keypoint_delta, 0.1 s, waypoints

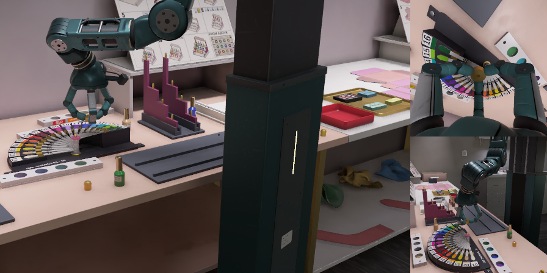R -279 470 1420, 1 100 1, -68 1 -74, 22, tips 0 -20 135, 17 10 136, -17 10 136. Base. Camera 564, 1 33 94, 100 -4 0

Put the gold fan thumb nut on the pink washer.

R483498491485500491509499509t500505497i493493494m508494495 B501500500
